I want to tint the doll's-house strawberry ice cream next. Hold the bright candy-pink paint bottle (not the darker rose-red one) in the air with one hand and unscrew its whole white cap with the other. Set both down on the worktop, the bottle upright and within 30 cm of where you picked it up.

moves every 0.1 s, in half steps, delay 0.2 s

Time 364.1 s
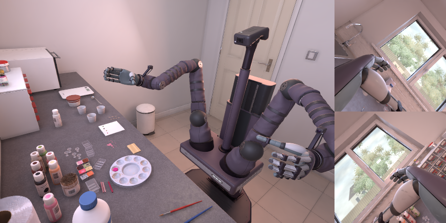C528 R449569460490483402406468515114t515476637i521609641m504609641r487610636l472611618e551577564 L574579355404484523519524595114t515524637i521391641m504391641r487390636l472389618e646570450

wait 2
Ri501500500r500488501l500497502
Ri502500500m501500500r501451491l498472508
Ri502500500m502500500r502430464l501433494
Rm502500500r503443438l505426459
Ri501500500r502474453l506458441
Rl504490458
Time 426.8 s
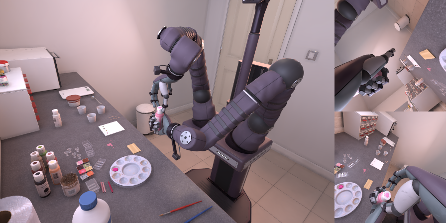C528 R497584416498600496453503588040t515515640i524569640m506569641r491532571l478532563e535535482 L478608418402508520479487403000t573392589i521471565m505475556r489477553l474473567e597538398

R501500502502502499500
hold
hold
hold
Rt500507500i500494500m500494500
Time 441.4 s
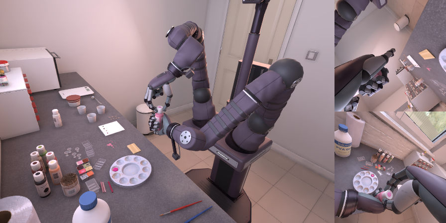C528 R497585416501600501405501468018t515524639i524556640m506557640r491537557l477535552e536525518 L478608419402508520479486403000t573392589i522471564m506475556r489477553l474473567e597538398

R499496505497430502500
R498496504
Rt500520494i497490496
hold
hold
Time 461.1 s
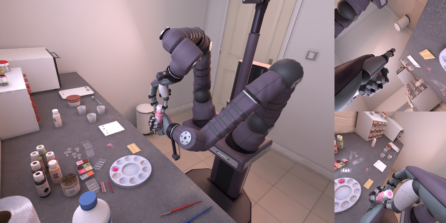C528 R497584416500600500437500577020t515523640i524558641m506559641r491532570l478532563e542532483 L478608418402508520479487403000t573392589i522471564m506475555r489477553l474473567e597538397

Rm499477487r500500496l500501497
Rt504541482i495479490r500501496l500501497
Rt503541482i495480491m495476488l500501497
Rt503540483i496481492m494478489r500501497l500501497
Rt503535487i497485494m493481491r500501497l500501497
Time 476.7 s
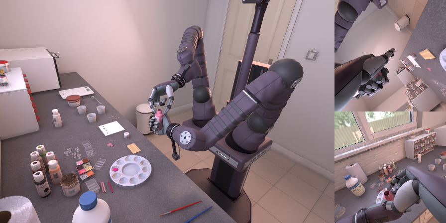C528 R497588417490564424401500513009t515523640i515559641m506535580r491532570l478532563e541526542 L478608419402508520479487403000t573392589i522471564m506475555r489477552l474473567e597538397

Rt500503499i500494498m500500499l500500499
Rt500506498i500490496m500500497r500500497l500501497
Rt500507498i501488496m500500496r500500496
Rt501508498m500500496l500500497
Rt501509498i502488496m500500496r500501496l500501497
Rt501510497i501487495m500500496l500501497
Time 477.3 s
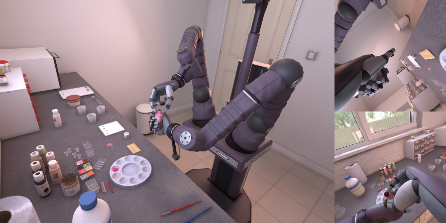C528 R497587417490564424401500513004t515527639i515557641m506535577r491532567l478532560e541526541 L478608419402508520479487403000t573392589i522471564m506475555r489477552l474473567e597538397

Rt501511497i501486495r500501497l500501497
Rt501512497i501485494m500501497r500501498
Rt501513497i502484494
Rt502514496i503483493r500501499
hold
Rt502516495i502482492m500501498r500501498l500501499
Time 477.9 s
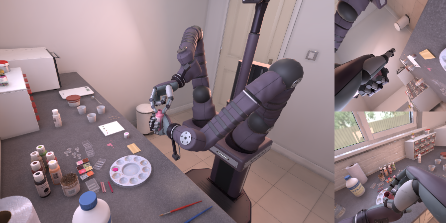C528 R497587417490564424401499513004t514527639i515556641m507536571r491534562l478533556e541526541 L478608419402508520479487403000t573392589i522471564m506475555r489477552l474473567e597538397

Rt501518495i501481492l500501498
Rt502519495i502480492m500501498r500501498
Rt503520494i503479491m500500498r500501498l499501498 Li500497495m500496496r499497497l500499497
Li500496511m500498515r500498515l500495508
Rt502518495i501482492m500500498 Li500481539m499485546r500486545l498480525
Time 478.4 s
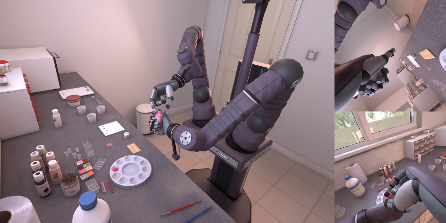C528 R497587417490564424401500513003t515528639i517555640m507537568r491536559l477535553e541526542 L478608418402507520479487403000t573392589i521472563m506475555r489477552l474473567e597538397

Rt501516495r500500499 Li501452552m499452566r499454562l496464533
Ri500483493l500500499 Li502458535m500450550r498453547l496470521
Rt503515496i501484493 Li501474514m500459523r498465520l498483509
Ri501484494 Li500488504m500482505r499486505l499491503
Rt503513496i501485494 Lm500492502r500492502
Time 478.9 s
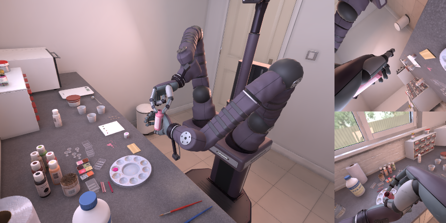C528 R497587417490564424401500513003t514528639i515555640m507537566r491536558l477535552e541526541 L478608419402507520479487403000t572391589i522427616m505424625r488430619l470438600e597538397

Rt503513497i501486495
Rt503512497i502487495 Li500499500m500499500
Rt503511498i502488496 Lt500500499
Rt504510497i502489496
Ri501490496
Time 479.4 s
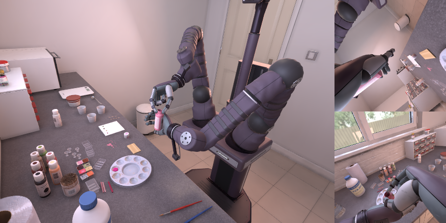C528 R497587417490564424401500513004t514527639i515555640m507537566r491536558l477535552e541526542 L478608419402507520479487403000t571391589i523420619m505417627r488422621l469432603e597538397

Rt503509498 L502498499
Rt503510497 L502496496
Rt503513497i502486495 L504496495
Rt503515496 L504496495t500500501
Ri502485494 L504498495
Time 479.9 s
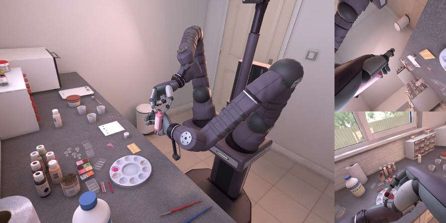C528 R497587417490564424401500513004t514527639i515555640m507537566r491536558l477535552e541526541 L478607418402507520479487403000t572391588i523420619m505417627r488422621l469432603e597538397

L503498493
Rt503514496i502486494 L503496493t499500500
Ri502486495 L503496493
L504496495t499500500
L504498495
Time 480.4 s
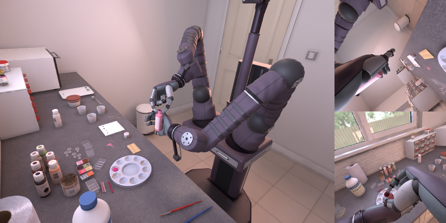C528 R497587417490564424401500513004t515527639i516555640m507537566r491536558l477535552e541526541 L479607417402508520479487403000t571391589i523420619m505417627r488422621l469432603e598538397

L504498495
Rt502512497i501488495 L504498495
Rt501507498i500493497m500501499 L504498495
Rt501505499i500494498m500501500l500500501 L504496495
Rm500500501r500500501 L504496495
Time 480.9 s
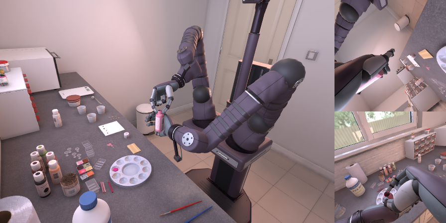C528 R497588417490564424401500513004t515527639i515555640m507537566r491536558l477535552e541526541 L480607416402508520479487403000t571391589i523420619m505417627r488422621l469432603e598538397

Rt501506499m500499502 L504496495
L505498497
hold
hold
hold
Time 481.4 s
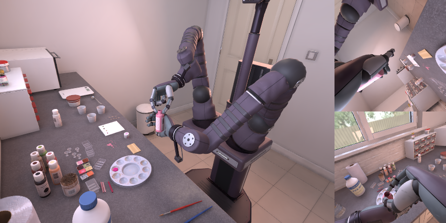C528 R497588417490564424401500513005t516527640i515555641m507537567r491536559l477535553e541526541 L480607414402508520479487403000t571391589i523420619m505417627r488422621l469432603e599538397

Rr500499501l500499501
Rm500500501 L501498502
L499498503
Ri501494498m500500501
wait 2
R503480501
R502460499
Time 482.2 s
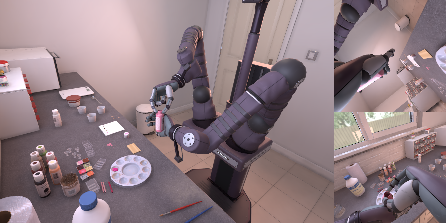C528 R497588417490564424401500513005t516527640i515556641m507537568r491535560l477534554e541526541 L480607415402508520479487403000t571391589i523420619m505417627r488422621l469432603e598538397

R502434499
R502416499
R501404497
R500402493t500507498i500493497 L504498500
R493416474500500500500t501508498i501492497m500500499 L523500484
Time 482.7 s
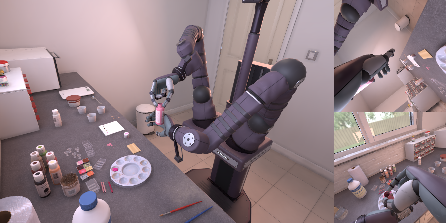C528 R497576416490564424401500513004t515527640i515556641m507537568r491535560l477534554e542527544 L480607415402508520479487403000t571391589i523420619m505417627r488422621l469432603e598538397

R483434449502502499500t500509498i501490497r500501499l500501499 L545500463
R473456421t501512497i502487496m500501498 L572500437
R467472400504502500500t501514496i502485494r500501498 L590500421
R464486391i502486494 L604496413
R462496387503504501500t501511497i501489495l500500499 L612494411
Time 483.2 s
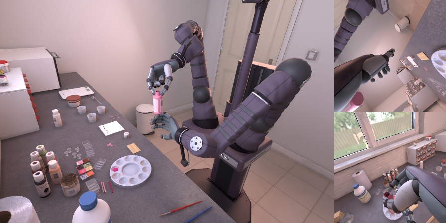C528 R493563406490566425401500514004t515527639i515555641m507538566r491536558l477535553e539525534 L489607407402508520479487403000t571391589i523420619m505417627r488422621l469432603e604537396

R462506387503504501500t501510498i501490496 L615490411
R462516387503504501500t501509498 L617486412
R461528390503504501500t501510497 L618484414
R463538394502504499500t501510498 L618482414
R465552400502504499500t501509498i502491497 L618480416
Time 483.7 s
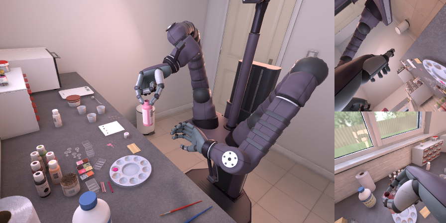C528 R485565383488568428401500516004t515527639i515555641m507538566r491536557l477535552e531527510 L511605389402508520479487403000t571391589i523420619m505417627r488422621l469432603e616536396

R468562405503504501500t501510497i502490496 L619478418
R470574413503502501500 L618474421
R474584422 L616474425
R479596435500502500500t501513497i501487495 L601476436
R482604448t502516496i502485494e495538430 L582480450
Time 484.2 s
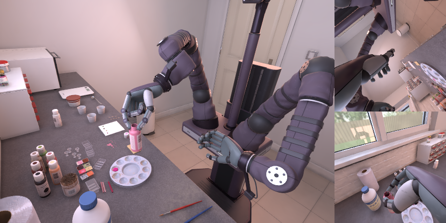C528 R478578363487570430402500518004t515527639i515555641m507538566r491536557l477535552e526535488 L535601372402508520479487403000t571391589i523420619m505417627r488422621l469432603e624535397

R487610459i503484494 L551486469
R491614470t502515496i503485494
R493616481t501513497
R495612489t501508498i500490496m500500499 L503496501
R497602495t501505499i499494498
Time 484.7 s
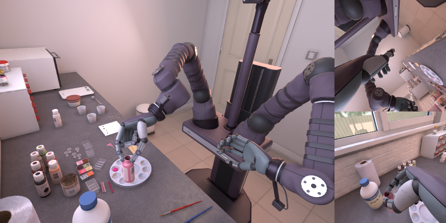C528 R476600354487570430402500519004t515527639i516555641m507538566r491536557l477535552e525542477 L545599365402508520479487403000t571391589i523420619m505417627r488422621l469432603e627536397

R501588497m500499501r500500501l500500501
R501572502i500495498m500499502r500499502
R501554502t501505499m500499503l501499502
R502534503r500499502
Rt501506499i501494498
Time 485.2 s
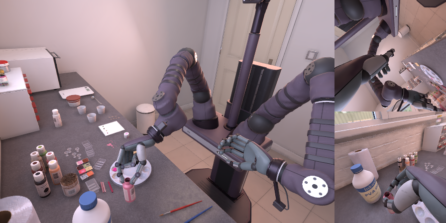C528 R475618353487570430402500519004t515527639i515555641m507537567r491536559l477535553e525547471 L545599364402508520479487403000t571391589i523420619m505417627r488422621l469432603e627536397

Rt501508498i501492497r499500500
Rt501510498i502490496m500501499r500501498l499501499
R499498503t501511498i502489496m500501498
Rt501512497i502487495
Rt502513496i502486494l500500499
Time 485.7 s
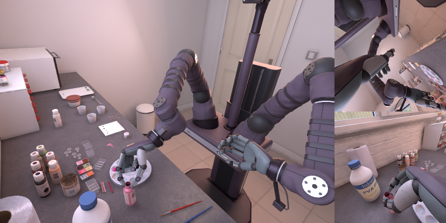C528 R475620353487570430402500519004t515527639i515555641m507537567r491536558l477535553e525547470 L545599364402508520479487403000t571391589i523420619m505417627r488422621l469432603e627536397

Rt502512497i502487495r500500499
R500496504i501488495m500500499
R499496505t501513497i501487495
Ri501486495
Ri502487495
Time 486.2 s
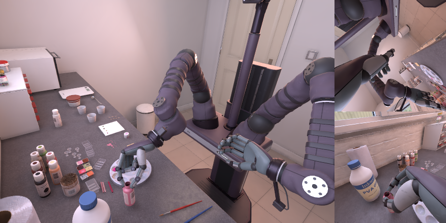C528 R475620353487570430402500519004t515527639i515555641m507537566r491536557l477535552e525547470 L545599364402508520479487403000t571391589i523420619m505417627r488422621l469432603e627536397

Rt501511497
Rt501510498i502489496
Rt501508498i502490496
Ri501491497
R500502504498500501500t501507498i501492497
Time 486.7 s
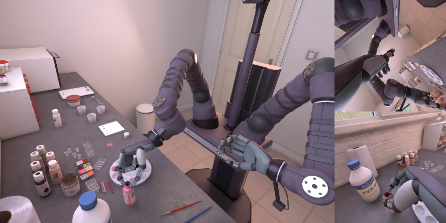C528 R475620354487570430402500519004t515527639i515555641m507537565r491536557l477535552e525547470 L545599364402508520479487403000t571391589i523420619m505417627r488422621l469432603e627536397

R502512503495500503500t501509498i501491497
R502520503494500506500
R502526503494500506500t501510498i501490496
R500528504496500505500
R500526504t501509498
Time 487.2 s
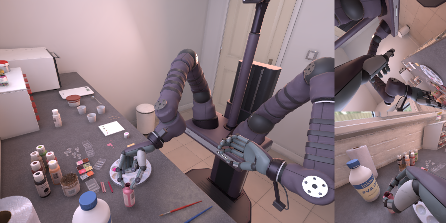C528 R475622354485568428402498519004t515527639i515555641m507537565r491536557l477535552e526547469 L545599364402508520479487403000t571391589i523420619m505417627r488422621l469432603e627536397

R500522504t501508498i502491497
R501516502498500501500
R499510503t501506498i501493497
Rt500504499i500496498m500500502r500500501l500500501
Rm500499503r500499503l500499502
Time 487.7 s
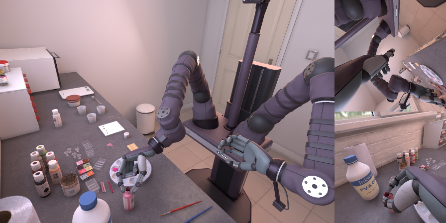C528 R475626353484567427402497518004t515527639i515555641m507537565r491536557l477535552e527548467 L545599364402508520479487403000t571391589i523420619m505417627r488422621l469432603e627536397

Rt501509498i501492497
Rt502514497i502488496m500500501r500500501
Rt502519495i503483493m500501499r500501499l500501499
Rt502520494i503480492r500501498
Rt500510497i500490496r500500499
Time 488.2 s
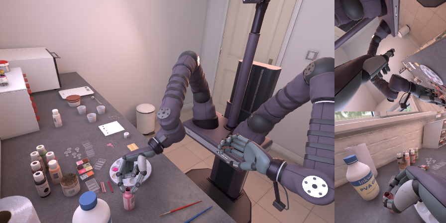C528 R475627354484566427402497518004t515527639i516555640m507537568r491536560l477534554e527548467 L545599364402508520479487403000t571391589i523420619m505417627r488422621l469432603e627536397

R499498503t499499500i499500500m500499501r500499501l500499501
Rt499497500i499502500
Rt500496500i500505500
Rt500490500i500512500m500499503r500499503l500499502
Rt500487500i500516500m500499507r500498506l501498505
R500496504i500511500m500500508r500499507l501499506
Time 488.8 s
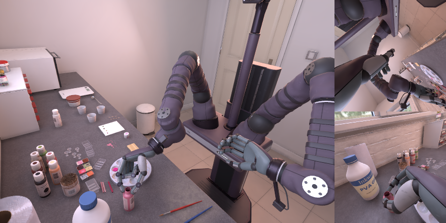C528 R475627353484567427402497518009t515523639i515559640m507536568r491535560l477534554e527548467 L545599364402508520479487403000t571391589i523420619m505417627r488422621l469432603e627536397

Rm500500507r500498506l501499505
R502490508m500500504r500499504l500499503
R502480515m500500503l500499502e506488510
R504464526r500500501e508476525
R504446537m500500501r500500501
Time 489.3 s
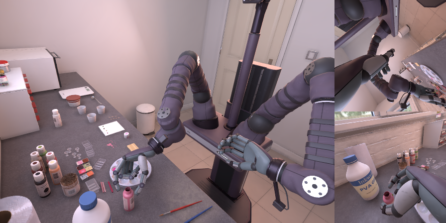C528 R475626354484567427402497518027t515512639i515572641m507535578r491532569l478532561e528548468 L545599364402508520479487403000t571391589i523420619m505417627r488422621l469432603e627536397

R506432552
R507418569
R505412581
R503410590
R501416591
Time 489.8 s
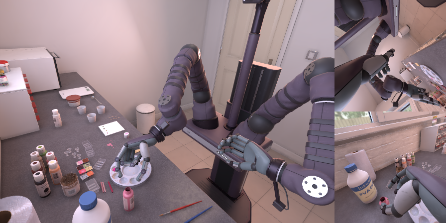C528 R476615363484567427402497519027t515511639i515572641m507535580r491532570l478531562e529539480 L545599364402508520479487403000t571391589i523420619m505417627r488422621l469432603e627536397

R501424586
R502436576
R503448562
R501464544
R500478526
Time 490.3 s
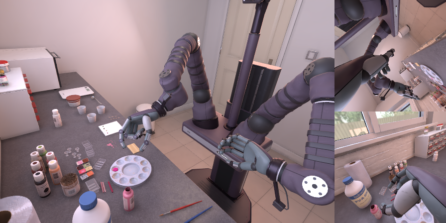C528 R476599379484566427402497519027t515511639i515572641m507535580r491532570l478531562e530530498 L545599365402508520479487403000t571391589i523420619m505417627r488422621l469432603e627536396

hold
hold
hold
hold
hold
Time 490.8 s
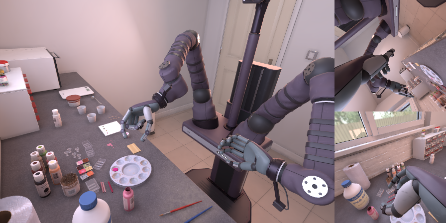C528 R476596383484567427402497518027t515511639i515572641m507535580r491532570l478531562e530529502 L545599364402508520479487403000t571391589i523420619m505417627r488422621l469432603e627536396

hold
hold
hold
hold
hold
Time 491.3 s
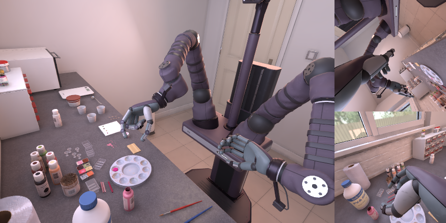C528 R476596383484567427402497519027t515511639i515572641m507535580r491532570l478531562e530529502 L545599364402508520479487403000t571391589i523420619m505417627r488422621l469432603e627536397

hold
hold
hold
hold
hold
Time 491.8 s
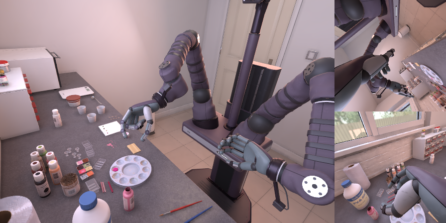C528 R476596383484567427402497519027t515511639i515572641m507535580r491532570l478531562e530529502 L545599364402508520479487403000t571391589i523420619m505417627r488422621l469432603e627536397

done
